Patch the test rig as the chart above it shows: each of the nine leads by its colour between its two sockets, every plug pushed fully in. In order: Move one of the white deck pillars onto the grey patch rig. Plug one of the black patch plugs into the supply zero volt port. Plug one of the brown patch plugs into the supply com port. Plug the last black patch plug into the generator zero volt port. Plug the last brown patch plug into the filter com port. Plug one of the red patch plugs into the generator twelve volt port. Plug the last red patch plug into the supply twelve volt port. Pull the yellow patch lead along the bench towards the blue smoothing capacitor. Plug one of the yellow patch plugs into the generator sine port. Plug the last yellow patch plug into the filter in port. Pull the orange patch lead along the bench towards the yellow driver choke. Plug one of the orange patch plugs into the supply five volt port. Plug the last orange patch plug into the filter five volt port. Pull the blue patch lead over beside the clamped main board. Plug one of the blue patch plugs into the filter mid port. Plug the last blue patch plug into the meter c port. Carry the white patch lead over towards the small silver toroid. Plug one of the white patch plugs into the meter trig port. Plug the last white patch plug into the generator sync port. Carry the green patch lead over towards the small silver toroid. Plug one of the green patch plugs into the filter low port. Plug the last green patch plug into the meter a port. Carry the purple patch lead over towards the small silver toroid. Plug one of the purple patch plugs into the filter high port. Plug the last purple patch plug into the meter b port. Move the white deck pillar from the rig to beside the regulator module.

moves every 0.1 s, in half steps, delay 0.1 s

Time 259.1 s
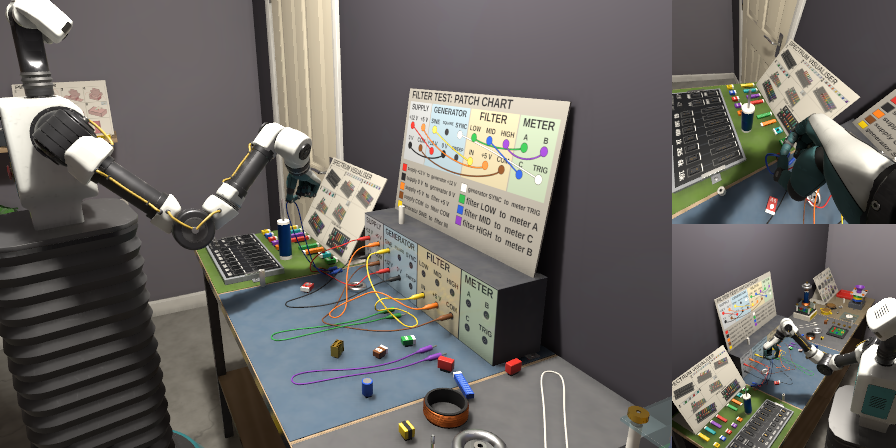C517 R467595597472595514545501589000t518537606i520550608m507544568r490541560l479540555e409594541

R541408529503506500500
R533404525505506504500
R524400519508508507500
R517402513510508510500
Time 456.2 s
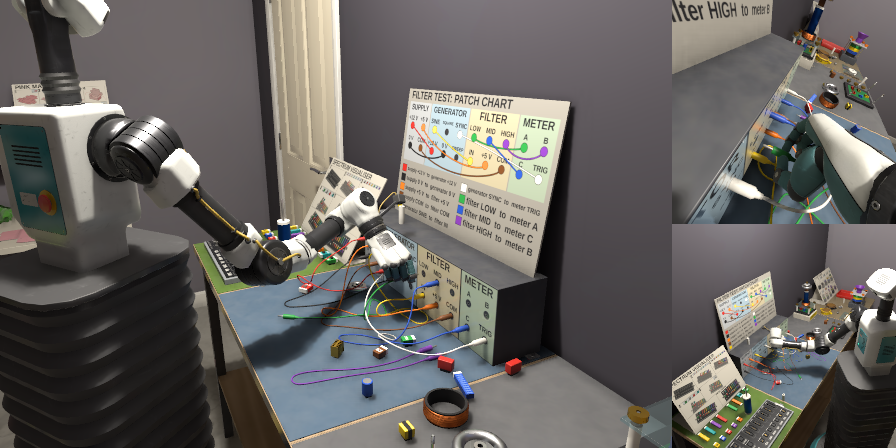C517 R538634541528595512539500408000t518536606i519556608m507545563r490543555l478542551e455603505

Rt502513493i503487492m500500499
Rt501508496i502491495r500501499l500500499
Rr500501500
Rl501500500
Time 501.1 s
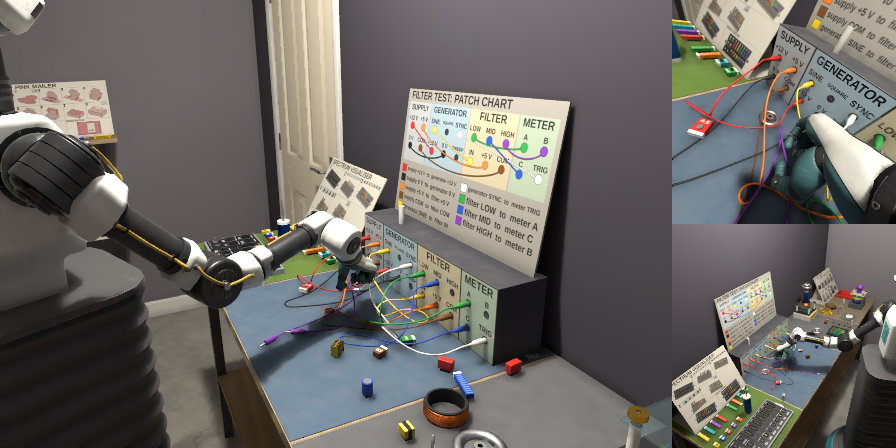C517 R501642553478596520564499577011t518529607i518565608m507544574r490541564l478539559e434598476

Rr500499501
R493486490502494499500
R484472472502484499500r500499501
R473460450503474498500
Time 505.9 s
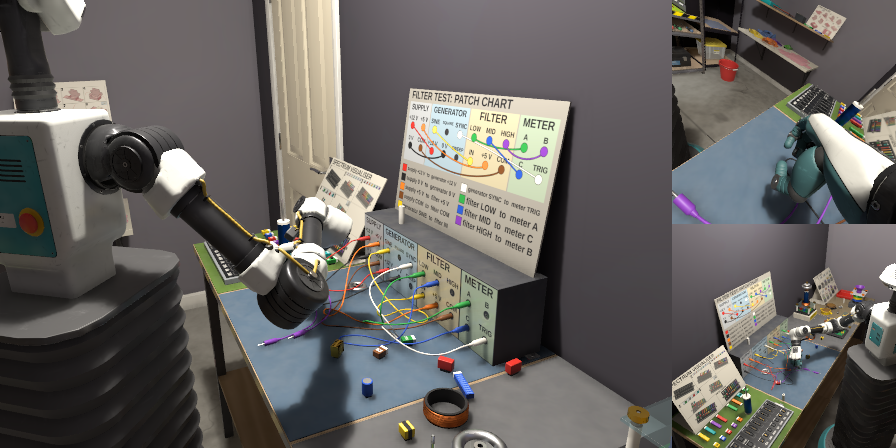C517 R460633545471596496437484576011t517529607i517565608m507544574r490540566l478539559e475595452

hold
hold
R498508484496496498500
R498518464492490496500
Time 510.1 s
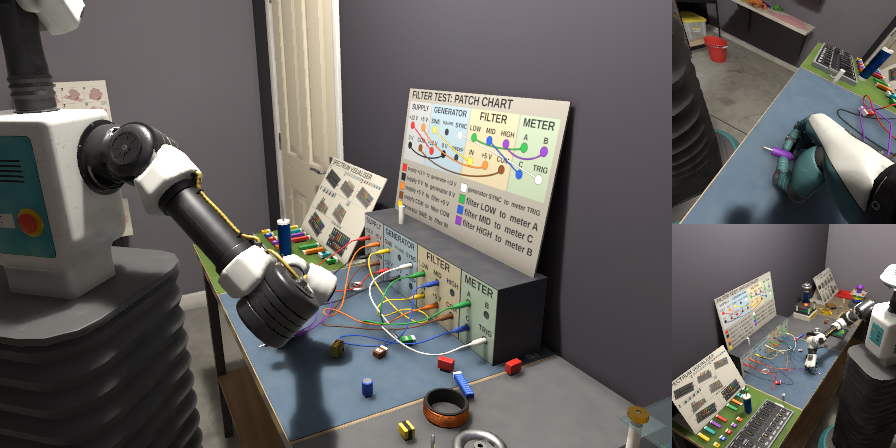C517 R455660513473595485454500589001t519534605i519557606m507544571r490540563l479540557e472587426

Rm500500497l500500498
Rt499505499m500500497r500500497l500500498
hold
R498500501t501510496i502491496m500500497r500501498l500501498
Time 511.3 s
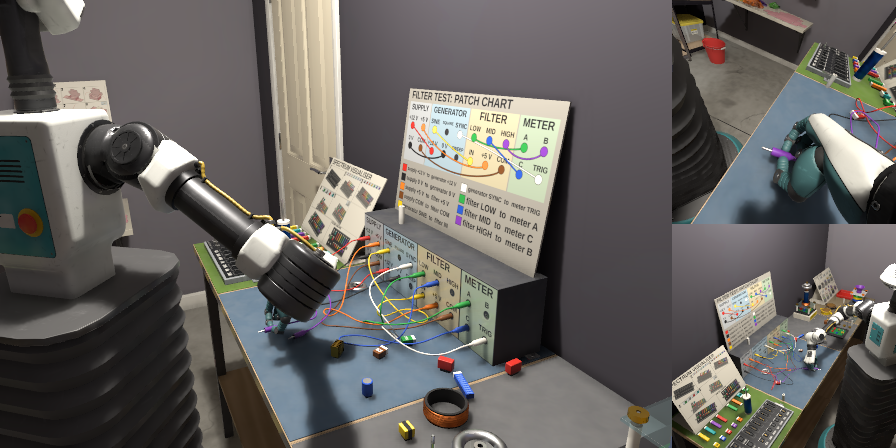C517 R456649515471594480457506590001t518535606i520556608m507546562r490542556l478542550e481576428

R510392530456516495500t501511494i500490494m500499501r500501500
R515400534459526485500t502513493i501488493
R519414536467534479500t502515492i502487492
R523428538475542473500t502517490i503485490
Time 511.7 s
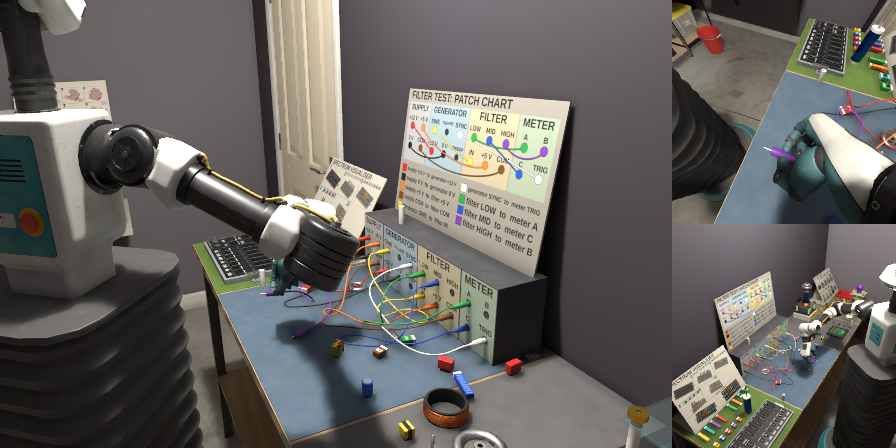C517 R458629520471586458468532589000t518535606i519556607m507545563r490543556l478542550e488572439

R526440538484548472500t502519489i503484489
R526450538491550472500t502519488i503483488
R525460537498550474500
R525464537505550474500
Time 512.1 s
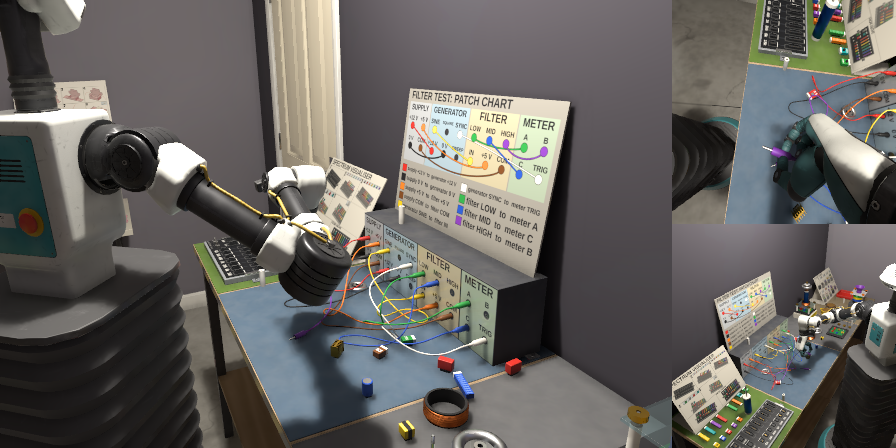C517 R464616527473586457503546589000t518536606i519556607m507545563r490543556l478542550e484583448

R523468535513550473500
R523470531518548474500
R521474529522548476500
R522478523525548479500
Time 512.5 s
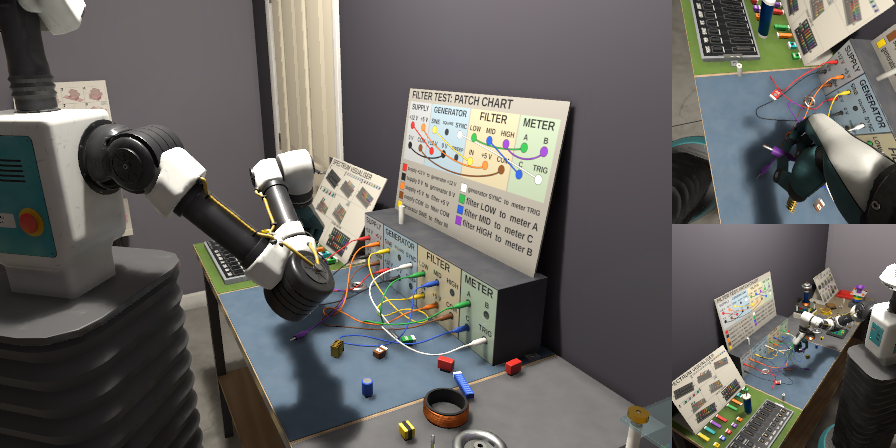C517 R469610534476593473541535584000t518536606i519556607m507545563r490543556l478542550e476594455

R521480519526550481500
R524482512525550484500
R523484508525550487500
R526486501523552488500
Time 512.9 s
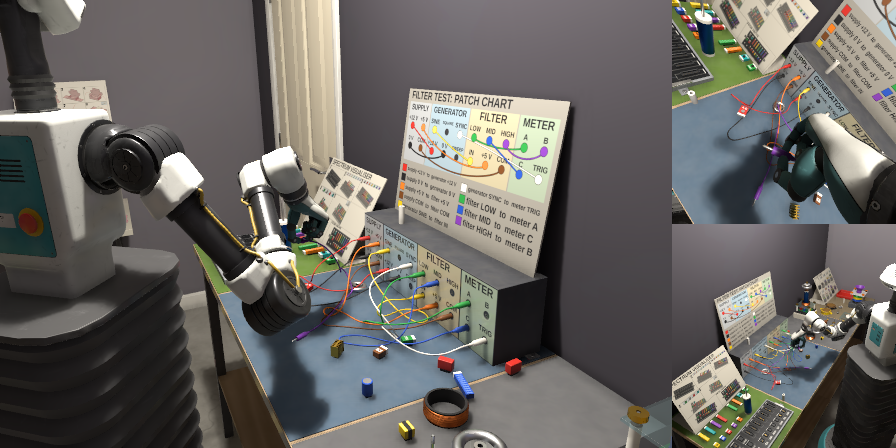C517 R475606539482598496571515569000t518536606i519556607m507545563r490543556l478542550e465604460

R528486497522552489500
R534490492520554490500
R540494487518554491500
R547498483518556494500
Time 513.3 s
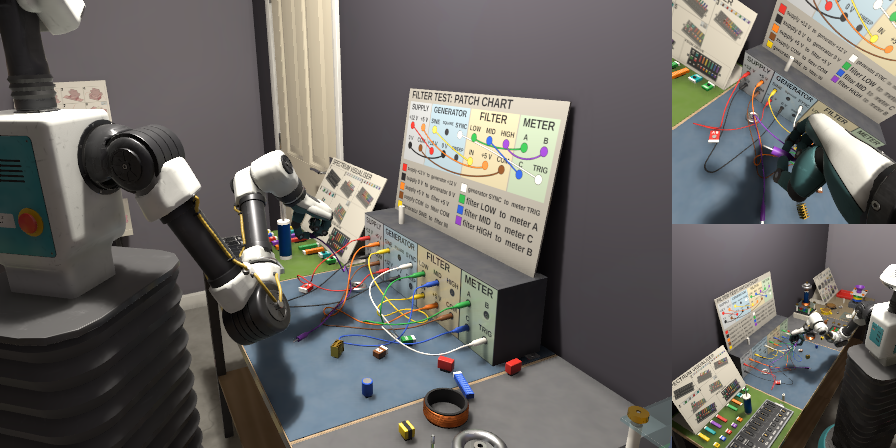C517 R481603539492598517591501541000t518536606i519556607m507545563r490543556l478542550e456610461

R555502480518556497500t503517490i504484489
R561506478516556498500t502512494i503488493m500501499r500501499
R565508477514556499500t501508496i501492496
R567508476516554501500i502492496
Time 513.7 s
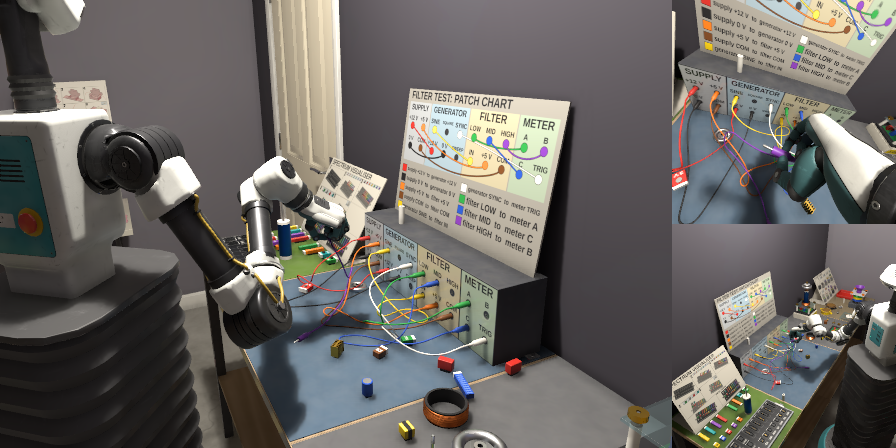C517 R493604535503595530600496503000t519536606i519556607m507545563r490543556l478542550e459608456

R568510474517554503500
R569514472518556504500
R570518470516556505500
R572526466513556508500
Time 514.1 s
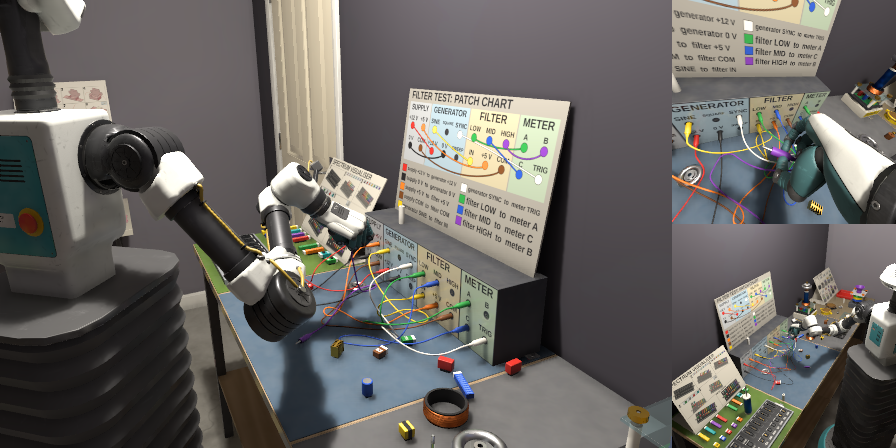C517 R507607530514592537594500466001t519535606i520556608m507546562r490544555l478542550e471598449

R574536462508556511500t501510495i500491494m500499501r500499500
R573546458505556516500t502512494i501489493
R572554456500554520500t502514492i502487492
R572558456500552520500t502516491i503486491
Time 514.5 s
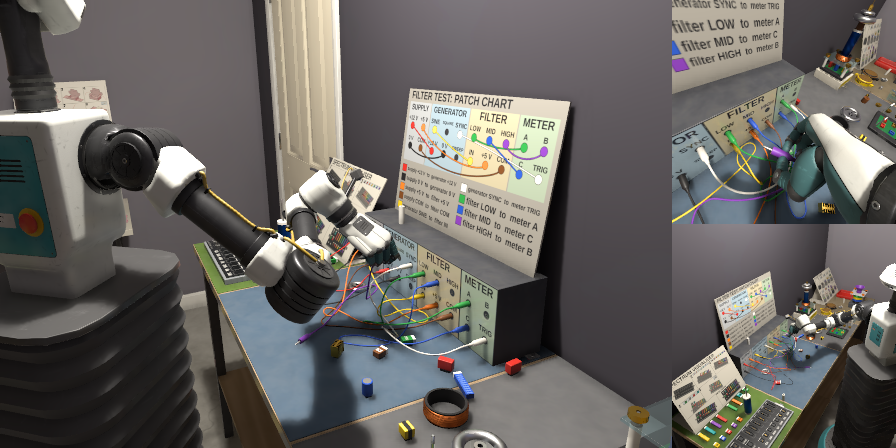C517 R523614523521591536574509433000t519535606i519556608m507545563r490543555l478542550e481587445

R572562459499552518500t502517490i504484490
R573558468500544513500t502519489i503483488
R570552483500530507500
R564542495500518503500
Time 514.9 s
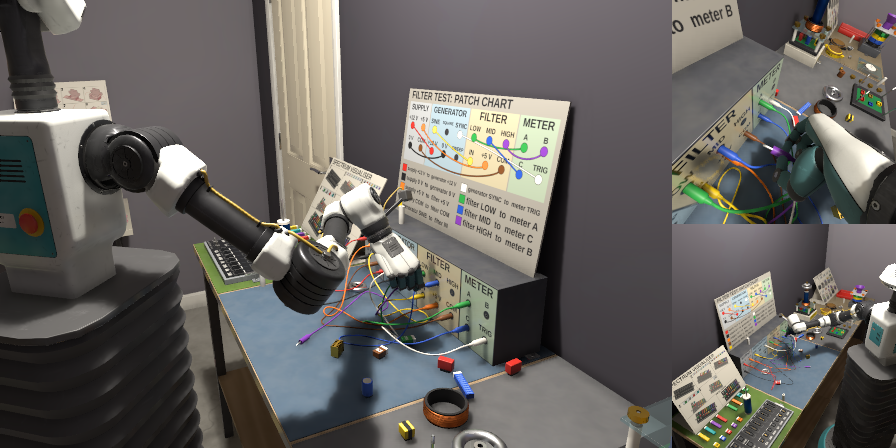C517 R538627514521593529545517412000t519536606i519556608m507545563r490543555l478542550e482587450

R550530503
R529516506
R512504503
Rt502517490i504484489
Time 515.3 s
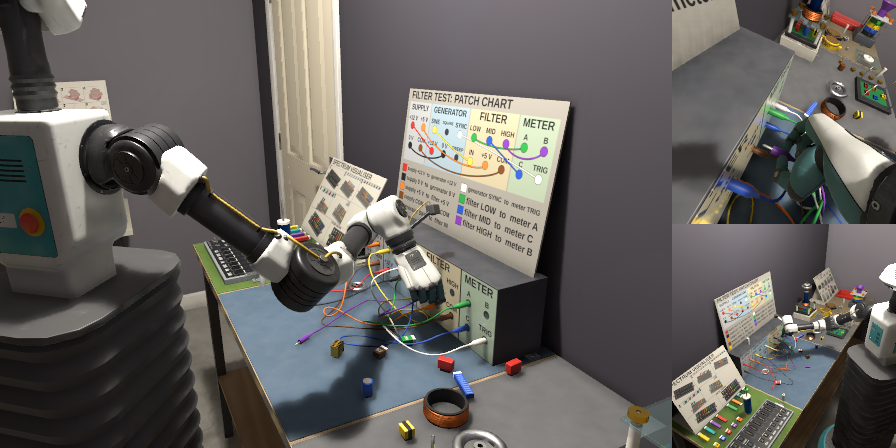C517 R548634514521594527537518409000t519536606i519556608m507545563r490543555l478542550e480591459

R497496500t501512493i502488492m500501499r500501500
Rt501508496i502492495r500501499
Rr500501500
R502498503
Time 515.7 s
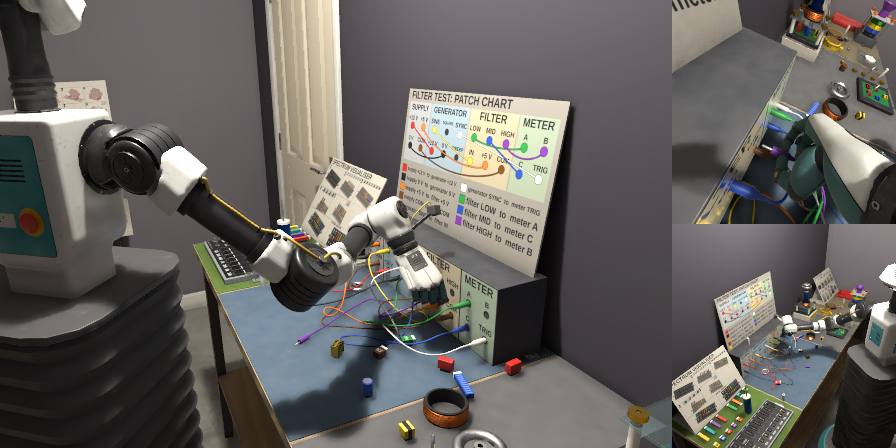C517 R549634514522594527538517409001t519535606i521556608m507546562r490544555l478542550e479591460

R506498505
R509498506
R508498504
R505498504
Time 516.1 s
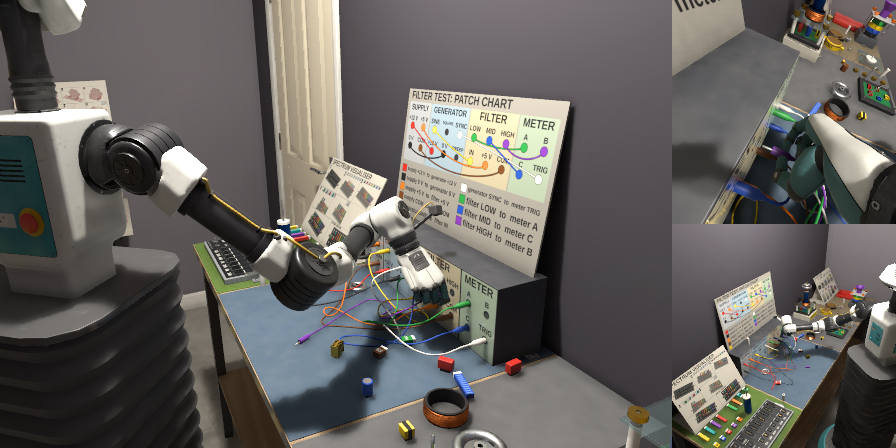C517 R550634515522594527538517409001t519535606i520556608m507546562r490544555l478542550e479591462

R505496504
R505496504
R504494502
R504494502500498503500t501510495i501490494m500499501r500499500
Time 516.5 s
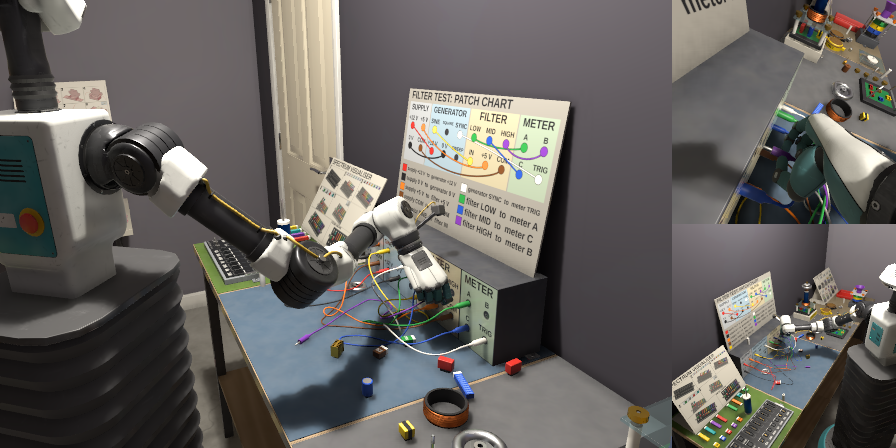C517 R552635515522594527538517409001t519535606i520556608m507546562r490544555l478542550e479592464

Rt501511494i501489493
R507494502499496506500t502513493i502487492
R507494502498496504500t503515492i502485491
R497496502500500500500t503517490i501483489
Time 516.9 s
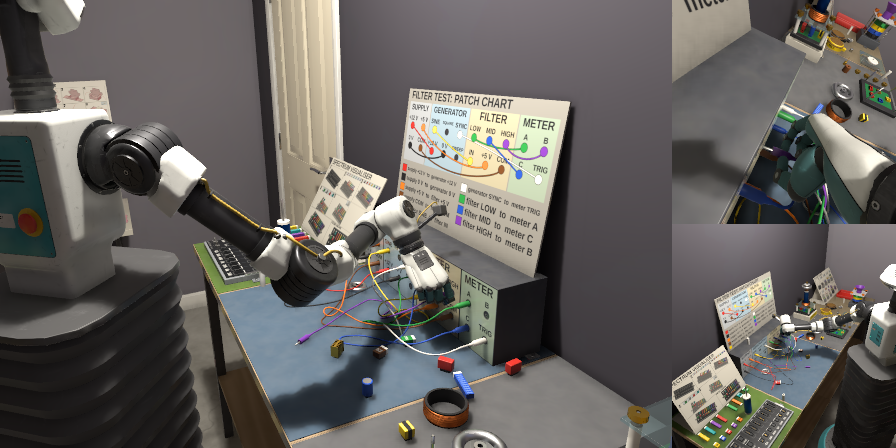C517 R552635515519594527538518409000t518535606i521556608m507545563r490543556l478542550e479591465

Ri503484489
R498498501
hold
hold
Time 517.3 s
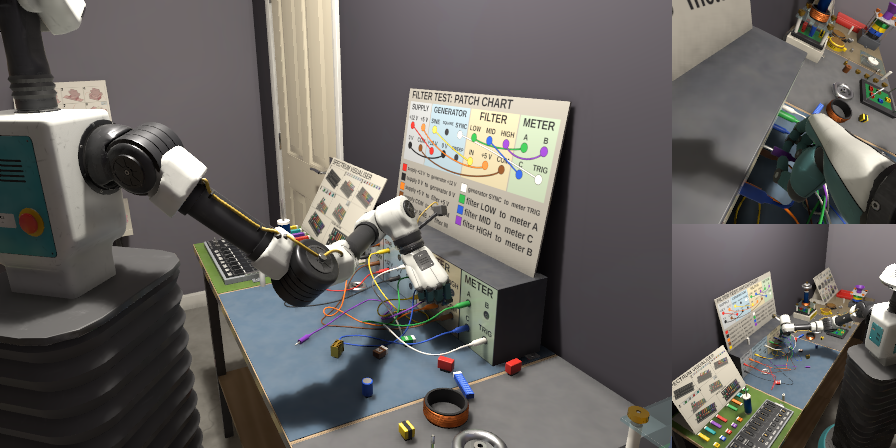C517 R552635515519594527538518409000t518535606i519556607m507545563r490543556l478542550e479591464

hold
R494494499498498501500t503519489i504483488
R490494497
R486496495t503517490i504484489
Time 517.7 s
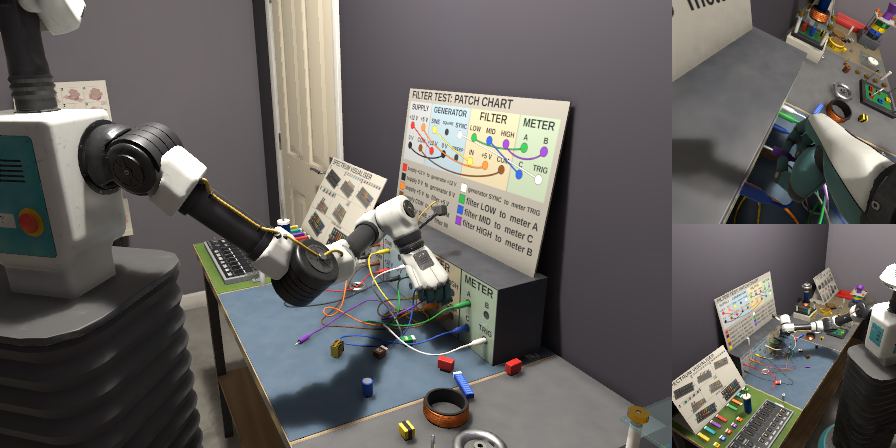C517 R552635515519595527539518410000t518536606i519556607m507545563r490543556l478542550e479591464

R485496494t502512494i502488493m500501499r499501499
R485492494t502508497i502492496
R489488496502502496500t501508496i501492495
Ri499491495
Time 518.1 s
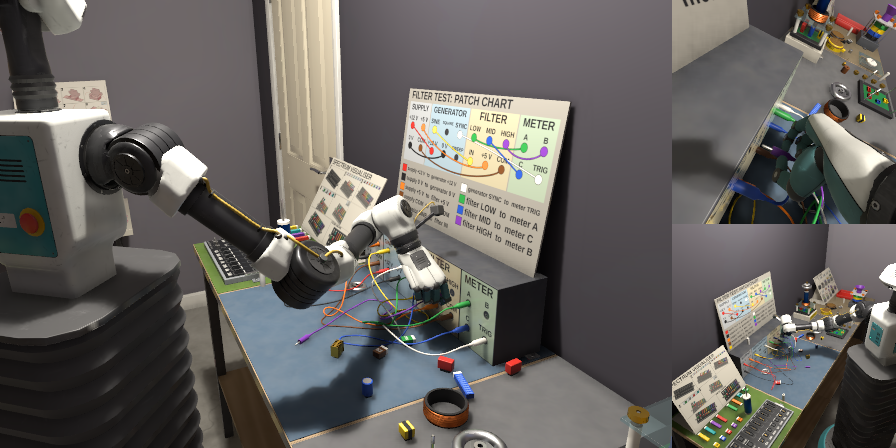C517 R550634514518595526539518410001t519535606i521556608m507546562r490544555l478542550e480591461

hold
hold
hold
hold
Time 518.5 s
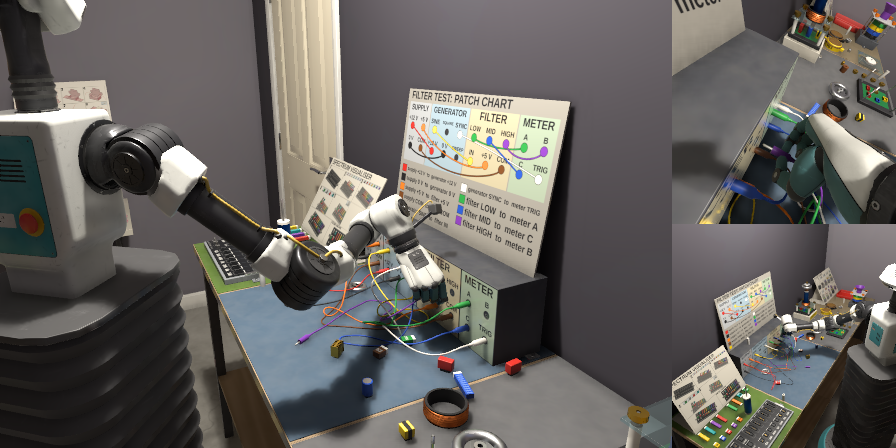C517 R549633514520594527539518409001t519535606i519556608m507546562r489544555l478542550e480590460

R503498500i502492495m500499501r500500501
R506498501
R508500501
R507498502
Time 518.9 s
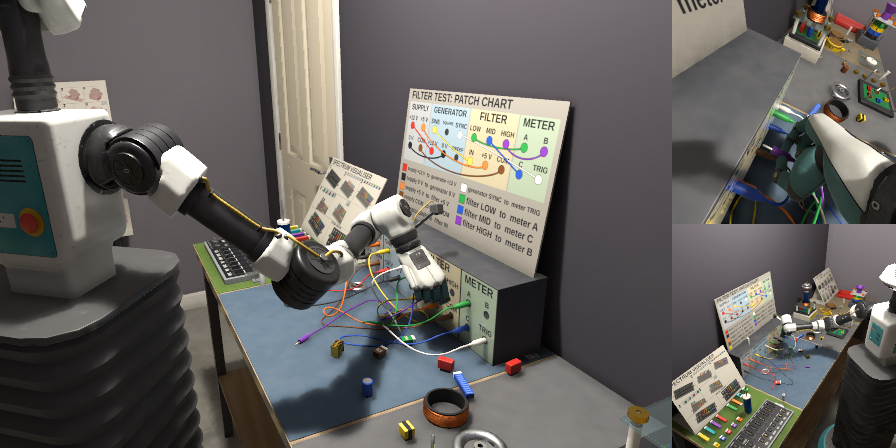C517 R550634514520594527539518409000t519535606i519556608m507545563r490544556l478542550e480591461

R507498502
R505496504499500498500
R505496504
R502496503498500501500
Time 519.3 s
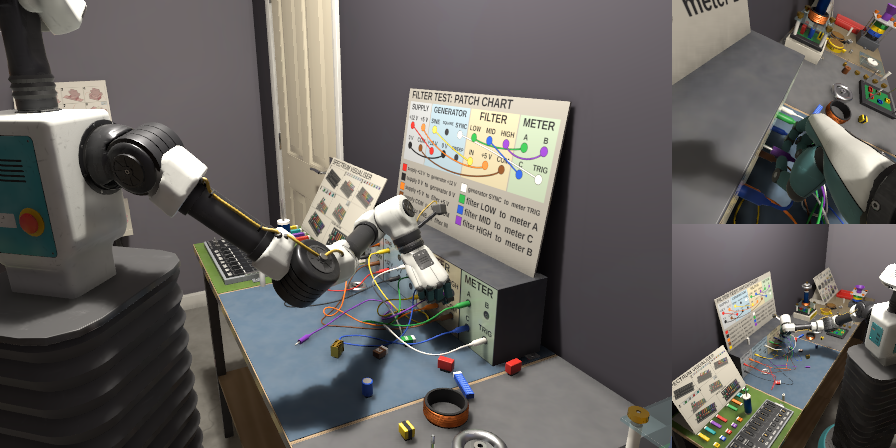C517 R552634515520594526539517409000t519535606i520556608m507545563r490544556l478542550e480591463

R501494502498500504500
R500494503498502507500t501510495i501490494
R502492503498502507500t501509496i501491495
R502494503498500507500i501491494
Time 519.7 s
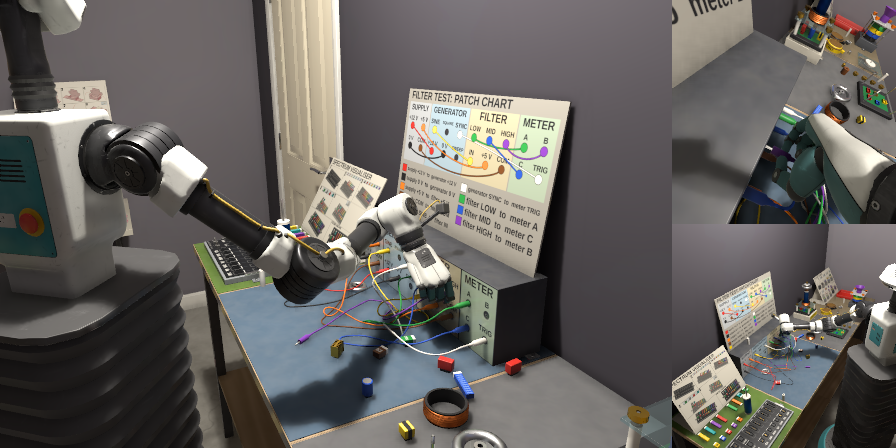C517 R553634515517595525537517409000t519535606i519556608m507545563r490544556l478542550e480591466

R504494502498500504500
Rt501512494i502489493
Rt501514493i503487492
R500496500500500500500t502515491i503485490
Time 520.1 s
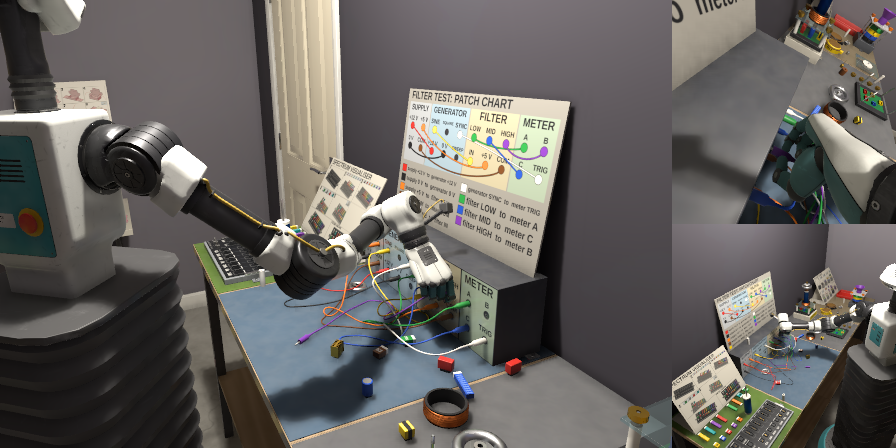C517 R553633515515596524537517409000t519535606i521557608m507545563r490544556l478542550e480590469

R498496501t502517490i501481486
Ri503482488
Ri504483488
hold
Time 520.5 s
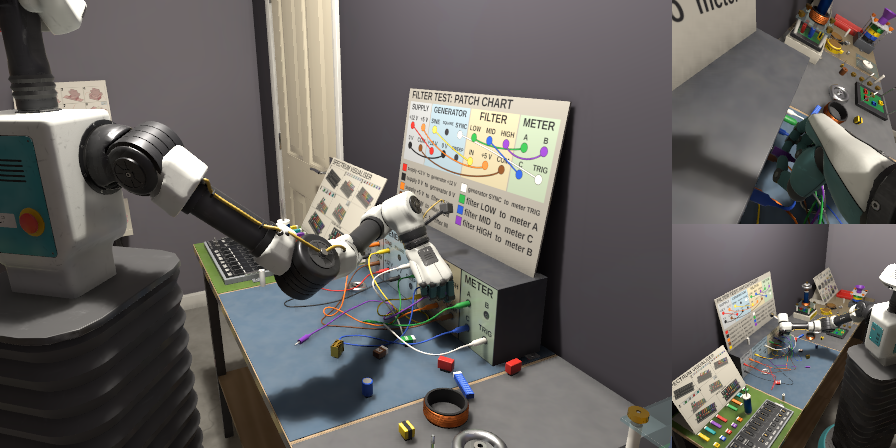C517 R553633515515596524537517409000t519536606i519556608m507545563r490544556l478542550e480590469

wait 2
R501496502500500497500t502513493i503486491m500501499r500500499
R504496502t501509496i502490494
R506496505
R510496507t502511495i502489493
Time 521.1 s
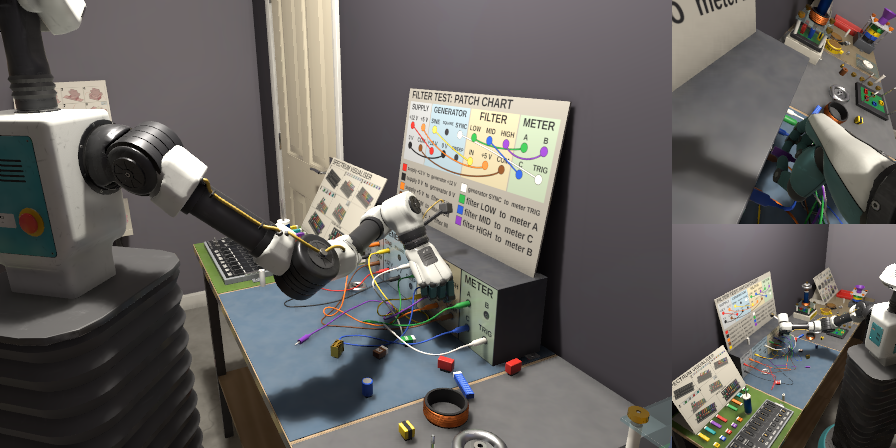C517 R553633515516596524537517409000t518536606i519556608m507546562r490544556l478542550e480590469

R512496509t503513493i503487491
R512496509t503515492i503485490m500499501
R513492510t503516491i501482487
R513494510t505518490i504482487
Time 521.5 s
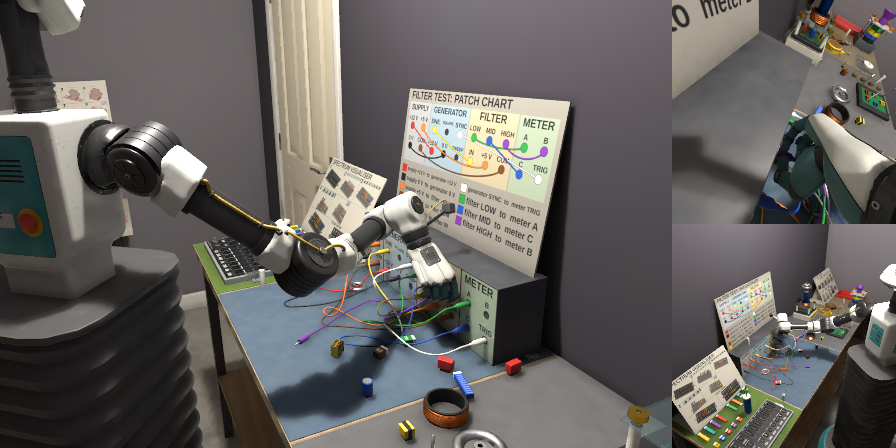C517 R555634516516596524537517408000t517536606i519556608m507546562r490544555l478542550e480590472

R516494511t505518490
R518494511
Rt503518489i504482488
R510494507
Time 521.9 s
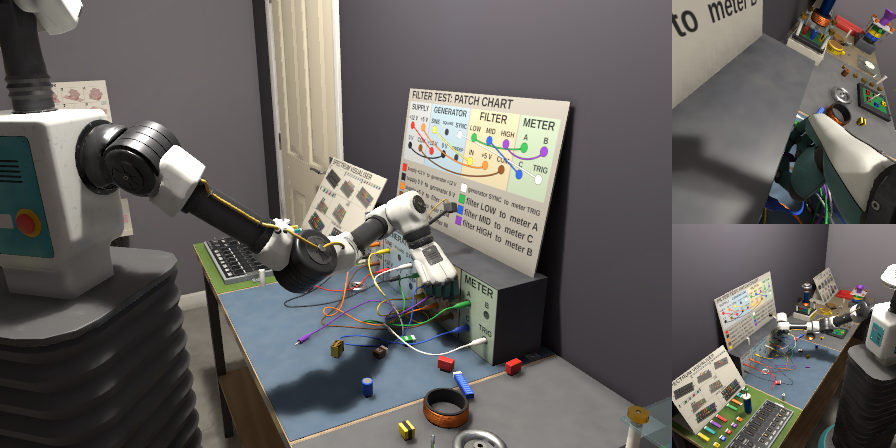C517 R556634517516596524537517408000t516536605i519556608m507545563r490544555l478542550e480590474

hold
R509492508
hold
hold
